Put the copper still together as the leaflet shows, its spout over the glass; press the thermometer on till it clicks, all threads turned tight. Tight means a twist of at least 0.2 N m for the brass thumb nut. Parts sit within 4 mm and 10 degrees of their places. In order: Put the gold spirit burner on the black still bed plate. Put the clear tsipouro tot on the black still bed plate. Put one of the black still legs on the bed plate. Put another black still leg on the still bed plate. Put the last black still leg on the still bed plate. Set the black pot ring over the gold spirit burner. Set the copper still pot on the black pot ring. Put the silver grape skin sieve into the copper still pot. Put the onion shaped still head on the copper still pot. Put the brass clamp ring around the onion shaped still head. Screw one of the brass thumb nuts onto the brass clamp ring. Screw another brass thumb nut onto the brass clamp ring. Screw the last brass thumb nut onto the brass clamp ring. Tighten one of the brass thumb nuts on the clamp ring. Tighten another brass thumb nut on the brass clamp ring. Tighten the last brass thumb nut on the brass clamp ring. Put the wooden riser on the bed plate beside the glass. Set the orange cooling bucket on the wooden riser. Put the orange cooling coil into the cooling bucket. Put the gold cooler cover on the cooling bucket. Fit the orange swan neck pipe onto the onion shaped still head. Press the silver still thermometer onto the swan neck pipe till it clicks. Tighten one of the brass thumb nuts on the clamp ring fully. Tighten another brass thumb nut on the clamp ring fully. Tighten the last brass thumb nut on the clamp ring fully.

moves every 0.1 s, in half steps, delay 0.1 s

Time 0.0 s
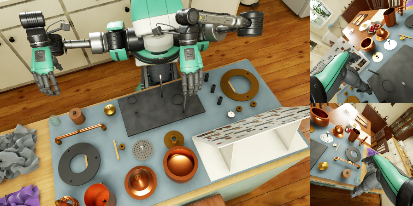C558 R400667381501600499509499400096t515488623i521606624m504606625r487607622l472604602e370686448 L518671377499600500491500600096t515512623i521394624m504394625r487393622l472396602e587660434

hold
R500494502 L500494502
R500484504e500492496 L500484504e498500490
R500474506498500500500e500482498 L500472506498500500500e496494486
R500464506e500468504 L500464506e496482490
R500456506e500458506 L500458504e494474494
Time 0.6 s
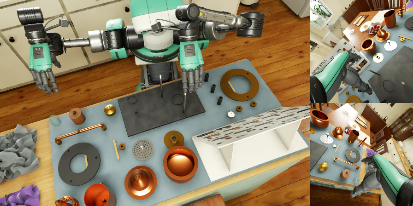C558 R400662382501600499509498400096t515488623i521606624m504606625r487607622l472604602e370684447 L518667378499600499491501600096t515512623i521394624m504394625r487393622l472396602e586659433

R500448504e502450504 L500448502e492466498
R500444502e506448500 L500444502e488464498
R500448500e504450500 L500448500e490464500
R500456498498500500500e502454506 L500456498e494464504
R502456498e502454508 L500456500e494462506
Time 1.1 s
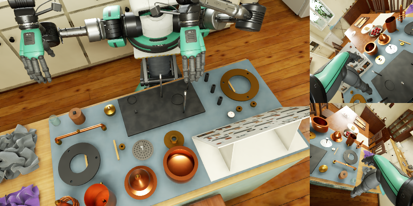C558 R399648383501600499509498400096t515488623i521606624m504606625r487607622l472604602e371671447 L518652378499600499491501600096t515512623i521394624m504394625r487393622l472396602e583650432

R500458500e502456508 L500460500498500500500e496464506
R500460502e502456508 L500460500e496466506
R500460500e504458504 L500458500e494466504
R500458498e504456502 L500458500e492466504
R500460498e504456504 L500462498e494466506
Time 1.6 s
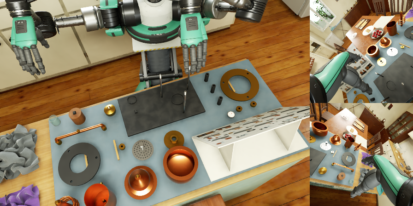C558 R400636383501600498509498400096t515488623i521606624m504606625r487607622l472604602e372659449 L518641378500600499491501600096t515512623i521394624m504394625r487393622l472396602e582640433

R500464500e504462504 L500466500e494470504
R500470500e502466504 L500470500e494472504
R500470500e502468502 L500468498e494474502
R500464500e504464500 L502466498502500500500e494470502
R502460498e504458500 L502460500e494464504
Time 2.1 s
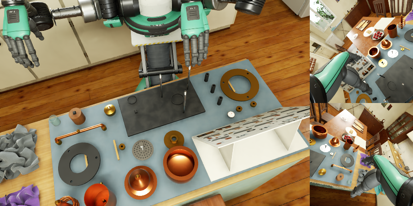C558 R399627382501600498509498400096t515488623i521606624m504606625r487607622l472604602e372649450 L518631378500600499491501600096t515512623i521394624m504394625r487393622l472396602e580632435

R500458498502500502500e506456500 L500458500e492466502
R500456500e506456498 L500456498e488468500
R500458498e506460496 L500460498e490470500
R500464496e504464498 L500464496e492472500
R500470498e502468502 L500470498e494474500
